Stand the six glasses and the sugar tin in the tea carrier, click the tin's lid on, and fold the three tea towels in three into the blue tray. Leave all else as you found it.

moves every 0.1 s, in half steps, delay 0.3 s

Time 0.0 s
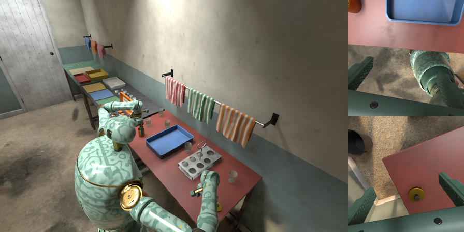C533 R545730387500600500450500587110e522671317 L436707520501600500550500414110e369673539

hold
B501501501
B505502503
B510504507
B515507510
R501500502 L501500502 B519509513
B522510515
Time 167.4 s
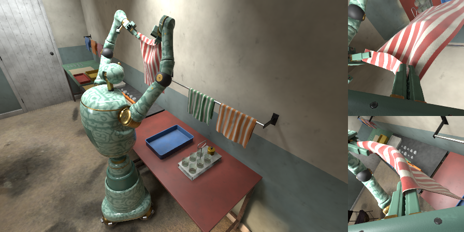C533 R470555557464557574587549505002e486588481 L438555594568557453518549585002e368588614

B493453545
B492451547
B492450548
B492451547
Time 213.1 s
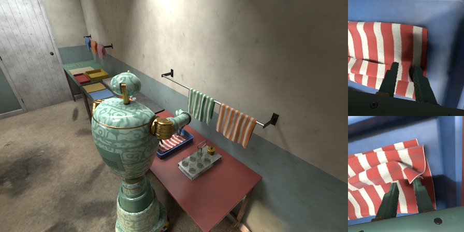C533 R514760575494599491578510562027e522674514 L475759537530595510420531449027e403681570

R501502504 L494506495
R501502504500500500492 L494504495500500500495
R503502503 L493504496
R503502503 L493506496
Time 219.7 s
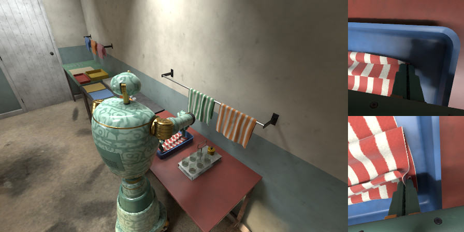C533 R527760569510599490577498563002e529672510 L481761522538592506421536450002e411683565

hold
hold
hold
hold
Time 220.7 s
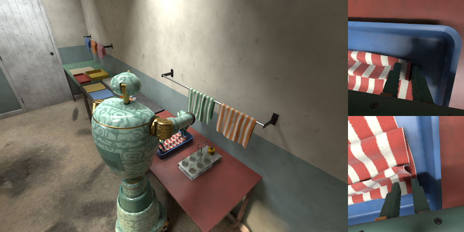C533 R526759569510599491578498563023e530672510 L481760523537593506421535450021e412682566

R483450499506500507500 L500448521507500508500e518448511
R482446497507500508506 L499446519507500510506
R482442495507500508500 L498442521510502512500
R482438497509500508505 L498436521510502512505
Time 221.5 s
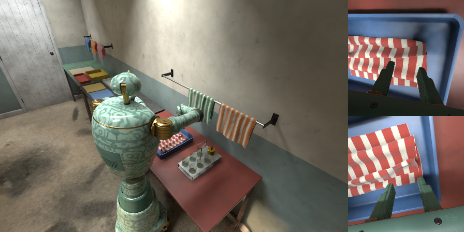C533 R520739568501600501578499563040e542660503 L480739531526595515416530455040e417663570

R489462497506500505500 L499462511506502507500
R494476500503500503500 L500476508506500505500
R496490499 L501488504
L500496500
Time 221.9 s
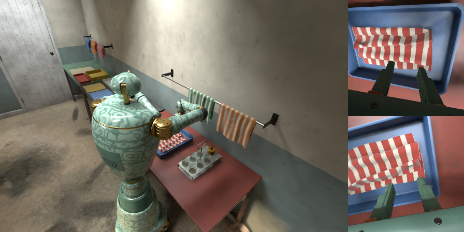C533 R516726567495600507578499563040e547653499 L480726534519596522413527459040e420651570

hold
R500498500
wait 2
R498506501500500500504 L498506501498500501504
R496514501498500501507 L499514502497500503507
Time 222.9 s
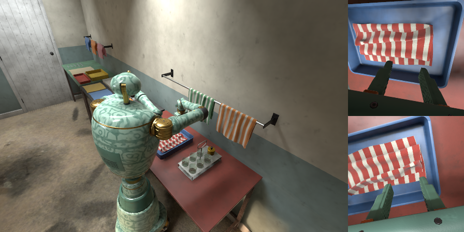C533 R515725568494599508578500563047e547653498 L480725536516596523412524459047e420649570

R490560507497500497500 L496560509490496507500
R490562507497500497503 L496560509490496507503
R490562507497500497500 L496560509488496508500
R488560508497500497503 L496560509487496506503
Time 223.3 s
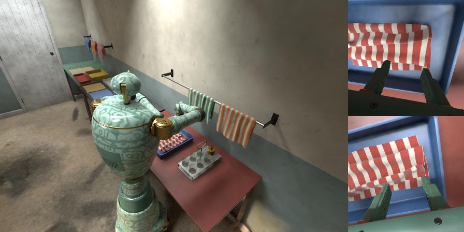C533 R513736569495600505578500563054e544658502 L480736538511598516412517455054e420656570

R488560508497500497500 L496562509489496505500
R488560508497500497500 L496560509490496507500
R490552507497500497500 L498552507492496507500
R493542506 L498542507493498504500
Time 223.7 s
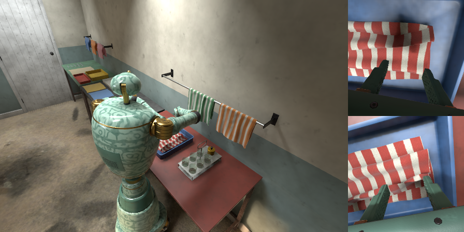C533 R511749571497600502578501563060e537666506 L479749540505600507413508452060e418666569

R495530504499500498500 L499528504494498502500
R496520501 L499518502496498501500
L500508500
hold
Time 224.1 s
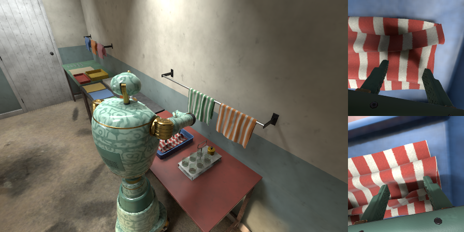C533 R509760573499600500578501563060e530673510 L479760542500600501414501450060e418674566

hold
hold
R500500500 L500500500
R500502500 L500502500
R499504498 L499504498
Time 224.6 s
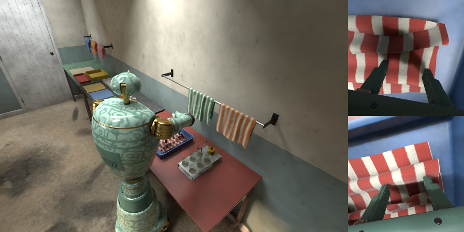C533 R509762573499600500578501563060e528675510 L479762542500600500414500449060e418676566

R499504498 L499504498
R499504498 L500504500
R498504501 L500504500
R498504501
R500504500 L498502501
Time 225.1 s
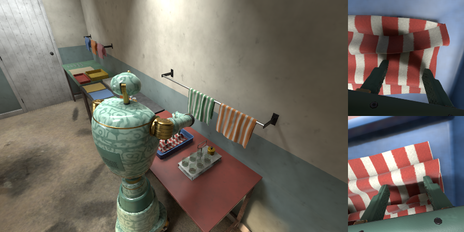C533 R509762573499600500578501563060e528675510 L479763542500600500414500449060e418676565

L498504501
R500498500 L499498498
hold
hold
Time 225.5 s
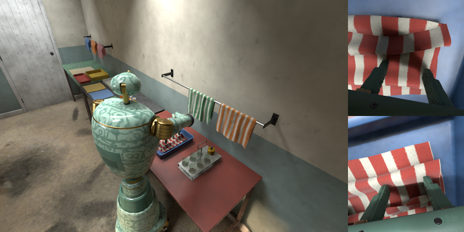C533 R509764573499600500578501563060e527676510 L479763542500600500414500449060e418677565

L500500500
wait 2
R499502498
L500502500
R498502499
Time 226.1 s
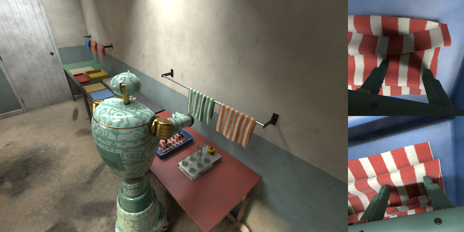C533 R509764573499600500578501563060e527676510 L479763542500600500414500449060e418677565

R498500501 L498502499
hold
hold
hold
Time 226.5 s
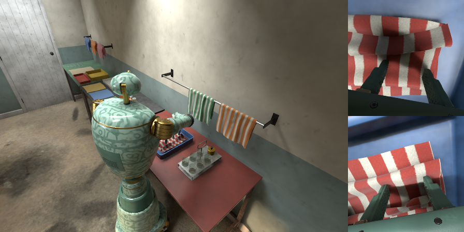C533 R509764573499600500578501563060e527676510 L479764542500600500414500449060e418677565

hold
R498500501 L499498502
R497500503 L497500503
R495500506 L495500506
R493498506 L495500506
R493498506499500498500 L494498508
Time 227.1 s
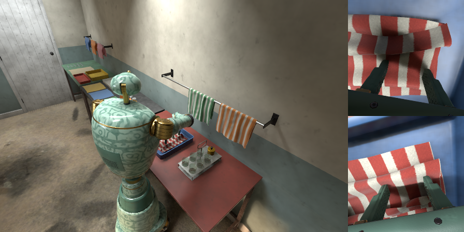C533 R509764573499600500578501563060e526676510 L479764542500600500414500449060e418677565

R494500508 L494500508
R494500508 L492500509
R493500506 L493500506
R493500506 L495500506
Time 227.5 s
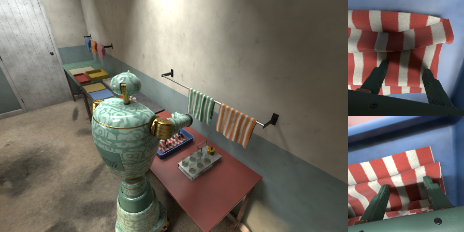C533 R508764574500600500578500563060e524676511 L478764543500600500414500449060e417677566

L497500503
R499500502
hold
L500498500
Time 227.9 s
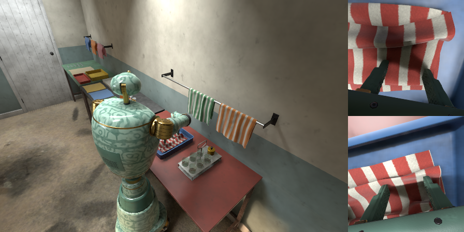C533 R506764576500600500578500563060e522677513 L477764545500600500414500449060e415677567

hold
hold
R499494498 L500496500
R499488498 L499490498
R501480498 L499482498
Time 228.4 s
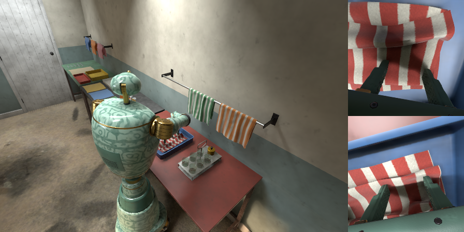C533 R506764576500600500578500563060e521677513 L477764545500600500414500449060e415677567

R501474498 L499474498
R501464496 L499466498
R501456496502498501500 L499458498502500499500
R502446493 L499448498504500499500
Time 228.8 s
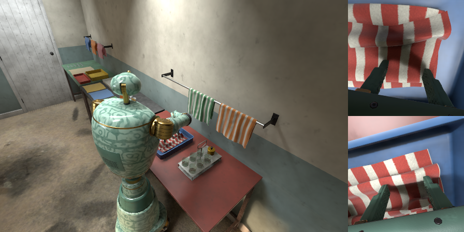C533 R506761576500600500578500563060e523676513 L477761545500600500414500449060e415676567

R503442489503500503500 L501442496506502500500
R504436486504500505500 L500436494510504499500
R504432484506500505500 L500432492512504499500
R503428482506500505500 L500430492512504499500
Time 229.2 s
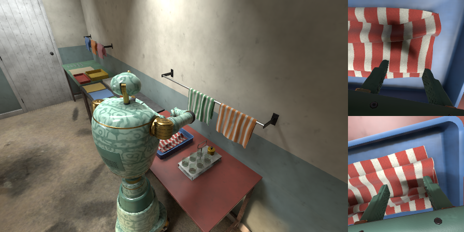C533 R507752575500600501577499563060e529670511 L477752545501600502414502449060e414670570

R503426482506500507500 L502428491512504499500
R506428484506500507500 L502428493512504499500
R506430484506500505500 L500430494512504499500
R502438485504500505500 L500438494512504499500
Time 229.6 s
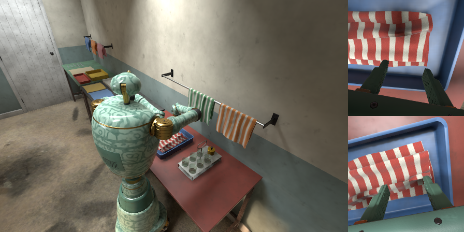C533 R508737572496600506577499563060e538661506 L477737543502599511412507452060e416660572

R500448487504500505500 L501448496510504499500
R502464491 L499464498506502500500
R503476495501500502500 L499478498
L499490498
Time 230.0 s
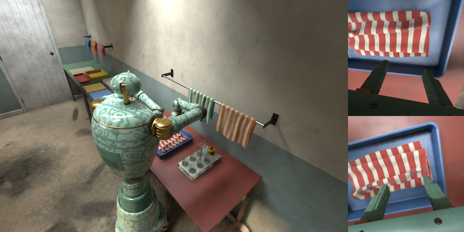C533 R508723568492599510577499563060e545653501 L477723542505598519411513456060e418649572

L499496498502502499500
hold
L500498500500500500500
hold
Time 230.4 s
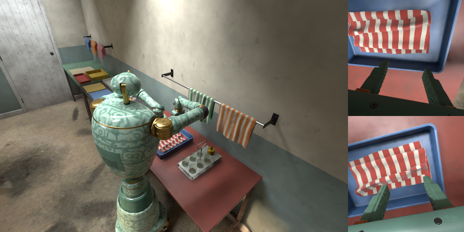C533 R509719568491599511577500563060e548650498 L477719542504598521411513457060e418645571

hold
R500502500500496500497 L498502499500504500497
R499504502499492498496 L498506499501508502496
R499510504499484498500 L496512499501514502500
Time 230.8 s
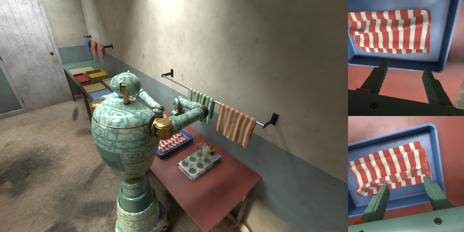C533 R509719568491599511577500563060e547650498 L477719542505598522411514457060e418644571

R500516508501478496500 L494516502499520502500
R500522508500472494500 L492520502499524502500
R501524510500466494495 L492524500499528502495
R501524510498464494500 L492526500499530504500
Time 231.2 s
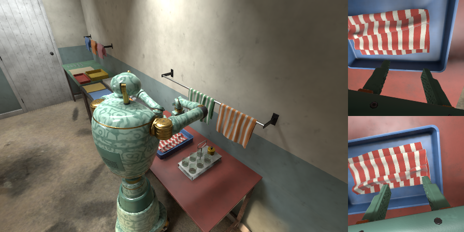C533 R509721568491599510572499570056e547651499 L476721542505598521408513464056e418645571

R501524512500464494500 L490526501499532504500
R501524512500464494500 L492524500499532502500
R501524512500464494496 L490524501499530502496e493502504
R501524510500464494500 L490524501499530504500
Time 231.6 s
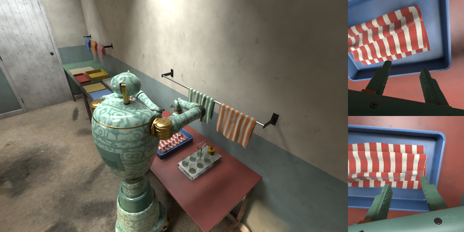C533 R509726571494600507553497585051e544652503 L475726542507598519402510484051e417647572

R501526510500464494500 L490524501499530504500
R501526512500466494500 L491524498499530504500
R501524512498466494495 L492526500499530504495
R501524512498464494500 L492526500499532502500
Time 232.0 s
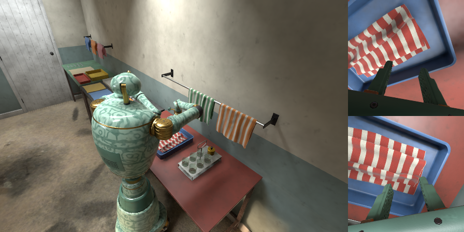C533 R510732573497600506528495596047e540654506 L473732543508598517401507507047e415648573

R501524512500464494500 L490524501497532503500
R501526512500464494500 L490524501497530505500
R501526512500464494496 L490526501499530504496
R501524512500464494500 L492524500499530502500
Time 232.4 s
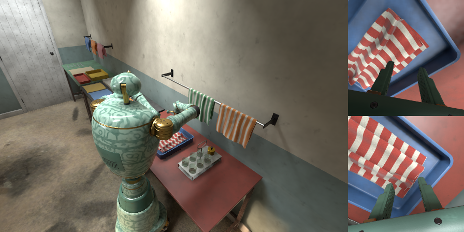C533 R510737576499600505502495600042e536657509 L471738543509599514405505530042e415650573

R501524510500464494500 L490524501499532502500
R501524512500466494500 L490524501499532504500
R501526512500466494496 L489526499499530504496
R501524512500466494500 L491524498499530502500
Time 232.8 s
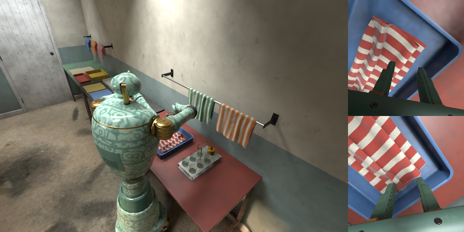C533 R510743579503600505475496597038e531660512 L469743543509599511414503550038e414652574

R501526512500466494500 L492524500499530502500
R501526512500470494500 L492526500499524502500
R500526508499476496500 L494528500499520502500
R499528504499484498500 L496528501499512502500
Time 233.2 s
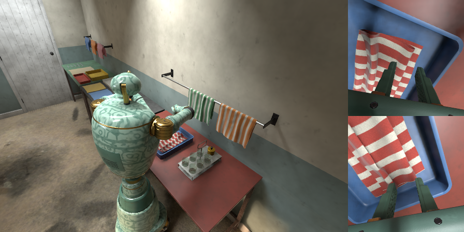C533 R511748581506600506451498587034e527663515 L467748543509599508427501569034e413654574

R501528502500492500500 L498528499499506502500
R500530500 L498530499499502502500e508516493
R500530500499500502500 L498530501499502502500
R499528498 L500526500
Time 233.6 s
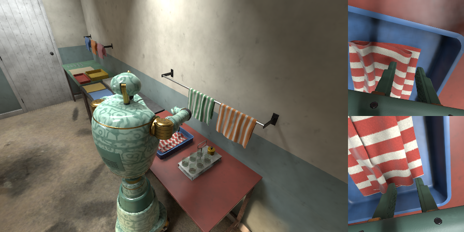C533 R511755583507600506438500578034e522667516 L466755544507600506437500577034e414657573

R498522501498500501500 L499522498499500502500
R500514500 L499516498
R500508500 L499510498
R499504498
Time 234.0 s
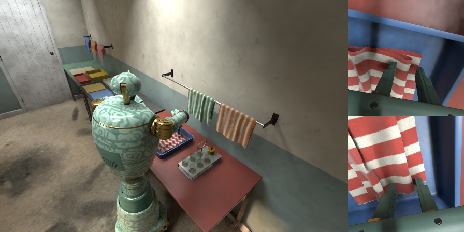C533 R511761583506600505437500578034e518672516 L466761544506600505437500578034e415660572

R498502499501500502500
R500500500
hold
hold
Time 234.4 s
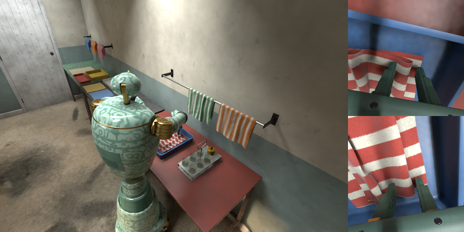C533 R511763583506600504437500578034e516675517 L466763544505600505437500578034e416663571

R500498500499500498496 L498500501500500500496
R500500500499500498490 L498500501500500500490
L500502500
R499502498500500500494 L500502500499500498494
L499502498
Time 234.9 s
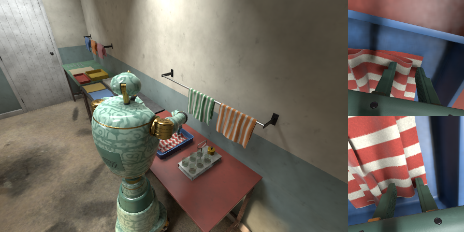C533 R511763583505600504437500578030e515675517 L466763544505600505437500578030e416663571

R499502498 L499502498
hold
L500500500
R500498500500500500494 L500500500500500500493
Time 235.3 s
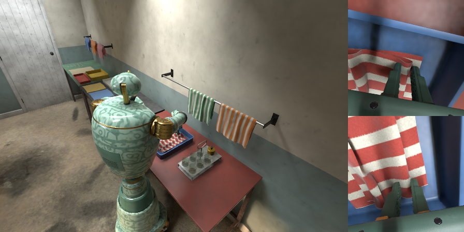C533 R511763583506600504437500578018e515675517 L466763544506600504437500578018e415663571

hold
hold
hold
hold
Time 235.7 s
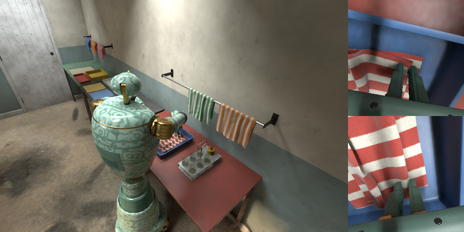C533 R511763583506600504437500578012e515675517 L466764544506600504437500578011e415663571

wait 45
R499500498500500500496 L498500501500500500497
L498500501500500500504
R500500500500500500497
L499498498
R498498499500500500505
hold
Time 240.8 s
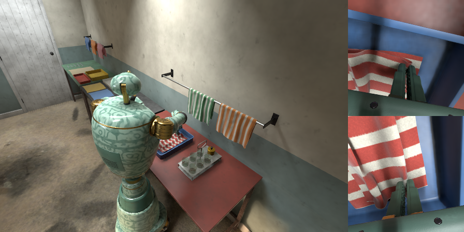C533 R511764583506600504437500578006e515675517 L466764544506600504437500578005e415663571

hold
R500500500
R500500500500500500495 L500500500500500500495
hold
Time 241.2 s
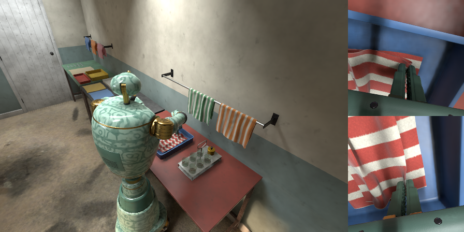C533 R511763583506600504437500578004e515675517 L466764544506600504437500578005e415663571

hold
hold
hold
hold
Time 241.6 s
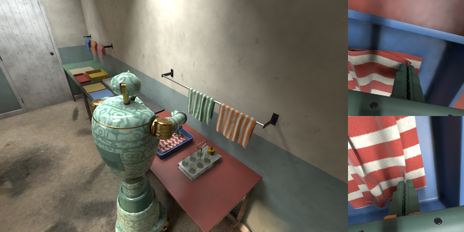C533 R511764583506600504437500578002e515675517 L466764544506600504437500578002e415663571

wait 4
R500494500 L499496498
R501488498 L501490496
R505482494 L505482494
R506474492 L506474492
R505468490 L507468490
R507462490 L509464487
R509464487 L513462486
